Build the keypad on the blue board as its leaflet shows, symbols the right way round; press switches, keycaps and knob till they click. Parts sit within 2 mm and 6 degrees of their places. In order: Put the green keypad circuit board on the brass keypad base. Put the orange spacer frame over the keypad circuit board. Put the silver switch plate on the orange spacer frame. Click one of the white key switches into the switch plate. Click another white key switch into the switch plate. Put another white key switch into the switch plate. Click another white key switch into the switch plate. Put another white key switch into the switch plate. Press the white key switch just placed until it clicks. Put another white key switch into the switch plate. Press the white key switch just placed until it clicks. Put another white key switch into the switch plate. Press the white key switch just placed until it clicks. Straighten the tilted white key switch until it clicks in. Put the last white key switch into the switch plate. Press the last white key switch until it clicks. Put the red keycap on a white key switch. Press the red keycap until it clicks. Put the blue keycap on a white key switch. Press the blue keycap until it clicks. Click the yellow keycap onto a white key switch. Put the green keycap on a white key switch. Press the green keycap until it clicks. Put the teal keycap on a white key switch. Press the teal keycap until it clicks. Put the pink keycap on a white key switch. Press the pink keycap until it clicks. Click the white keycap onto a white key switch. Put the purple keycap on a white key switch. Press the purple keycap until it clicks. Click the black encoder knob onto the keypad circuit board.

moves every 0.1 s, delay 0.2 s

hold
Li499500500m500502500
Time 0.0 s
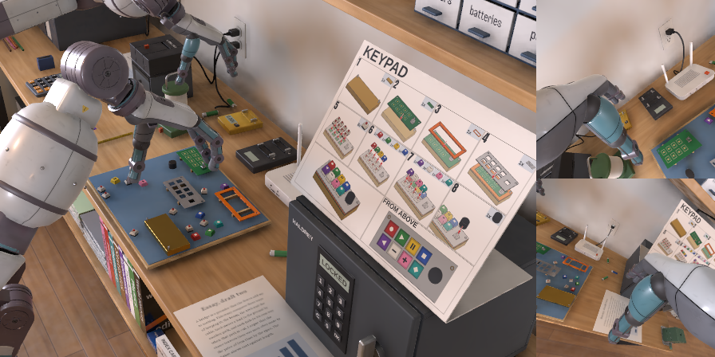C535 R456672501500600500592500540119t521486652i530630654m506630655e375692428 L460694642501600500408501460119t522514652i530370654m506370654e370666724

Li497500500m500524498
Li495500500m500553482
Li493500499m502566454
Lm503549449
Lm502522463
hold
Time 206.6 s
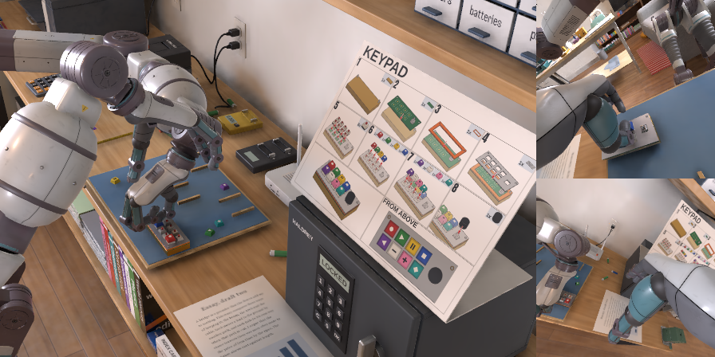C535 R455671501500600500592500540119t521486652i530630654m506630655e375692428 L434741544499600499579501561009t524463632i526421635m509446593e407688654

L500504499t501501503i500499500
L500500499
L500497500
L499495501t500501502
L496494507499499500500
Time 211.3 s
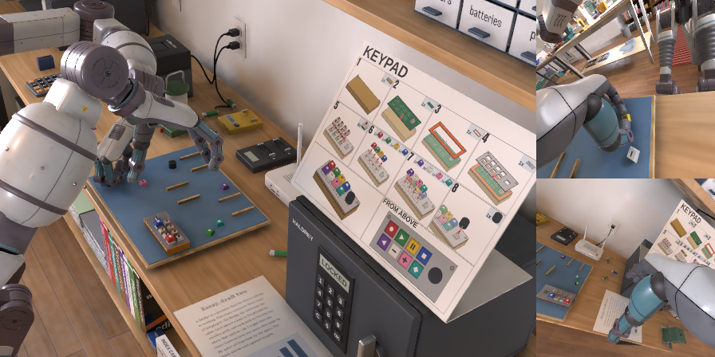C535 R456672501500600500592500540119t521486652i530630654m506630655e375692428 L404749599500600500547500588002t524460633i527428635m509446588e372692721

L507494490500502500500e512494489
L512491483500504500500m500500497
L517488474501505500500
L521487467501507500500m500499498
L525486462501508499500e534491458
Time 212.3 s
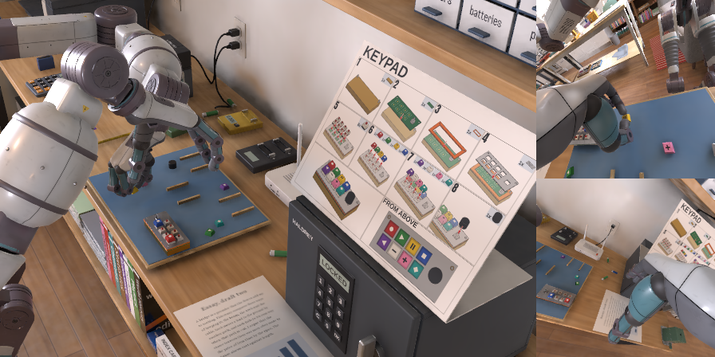C535 R456672501500600500592501540119t521486652i530630654m506630655e375692428 L421738572502600502563497577003t524460633i527428636m509445582e394686693

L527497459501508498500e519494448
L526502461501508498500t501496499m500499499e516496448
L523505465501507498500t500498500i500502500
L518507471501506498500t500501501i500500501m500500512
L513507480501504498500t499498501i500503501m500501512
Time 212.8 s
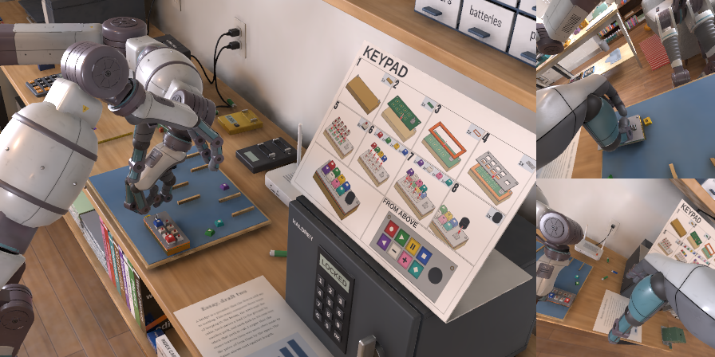C535 R456672501500600500592501540119t521486652i530630654m506630655e375692428 L436736550503600504575495566000t525456632i527431634m509445581e406683664

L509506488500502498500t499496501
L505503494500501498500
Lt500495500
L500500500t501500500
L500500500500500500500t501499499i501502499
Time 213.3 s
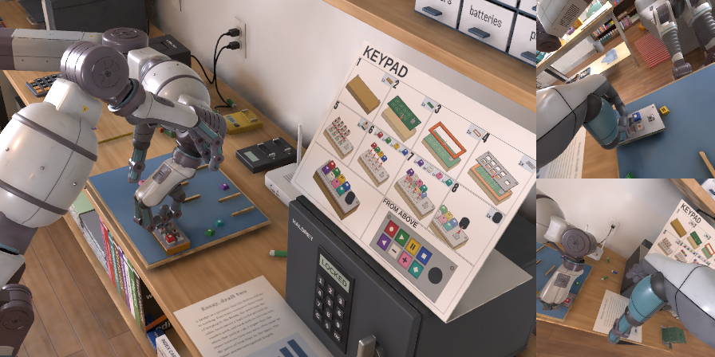C535 R456672501500600500592500540119t521486652i530630654m506630655e375692428 L441739542505600505578493562000t524452633i528434636m509446593e408684649

L497499504500499501500t501502499i500499499
L494499509499498501500t500507501i499492500
L488499519498495502500t500511502i498487500
L483500528497493503500t500510500i498488500e491507542
L482502529497493503500e490506542
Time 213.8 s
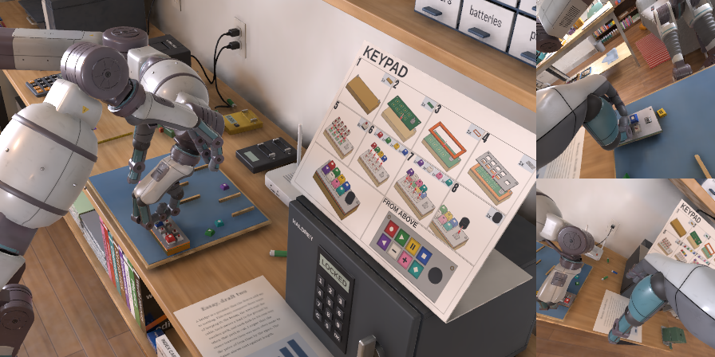C535 R456672501500600500592500540119t521486652i530630654m506630655e375692428 L439738545504600504577494563000t524456633i527430635m509446593e408685652

L485505524497494503500
L491508514
L496509506
L499508501
L500505500
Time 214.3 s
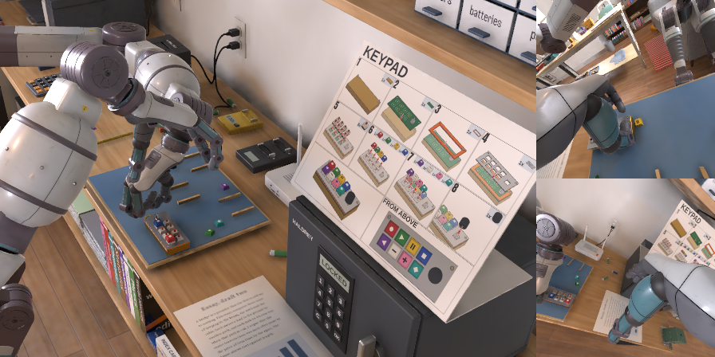C535 R456672501500600500592500540119t521486652i530630654m506630655e375692428 L432741556501600500571500571010t524464633i526420635m509446593e403689671

L500502500
L500501500
hold
hold
L500500501500499500500
L499500503
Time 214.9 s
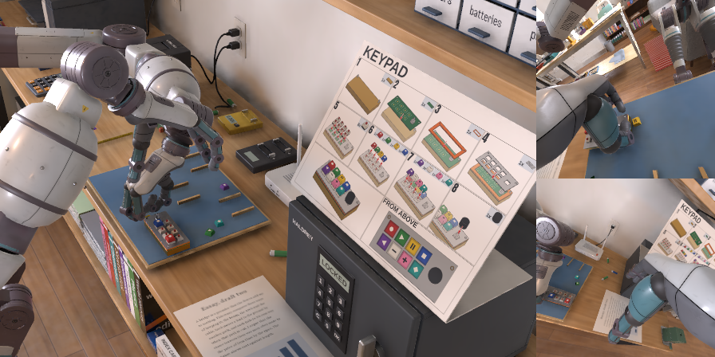C535 R456672501500600500592500540119t521486652i530630654m506630655e375692428 L432743556500600500571500571010t524464633i526420635m509446593e403691671

L498502505500499500500
L497505506500499500500
L497508506500499500500
L498510505500499500500
L499511503e498503504
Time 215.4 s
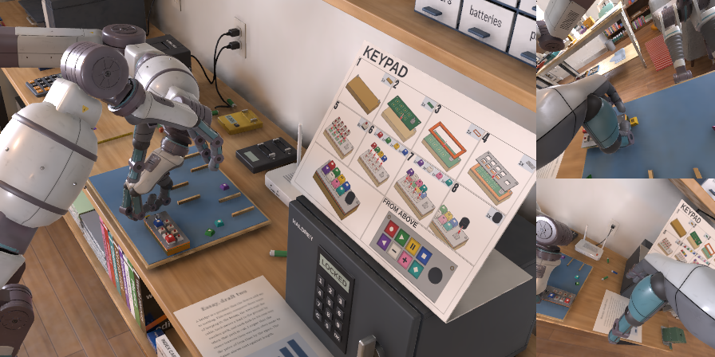C535 R456672501500600500592500540119t521486652i530630654m506630655e375692428 L431744558500600500570500572010t524464633i526420635m509446593e402691673

L499510501
L500507500
L500505500
L500503500
hold
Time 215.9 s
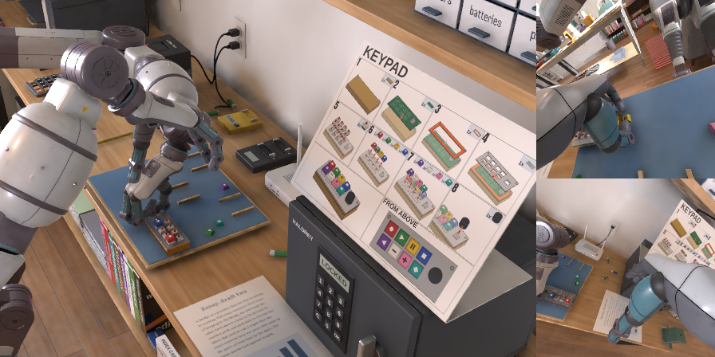C535 R456672501500600500592500540119t521486652i530630654m506630655e375692428 L430749559500600500569500572010t524464633i526420635m509446593e401694675

hold
Lt500496500i501503500
Lt500495500i501505500
hold
Lt500497500i500505500
Li500504500
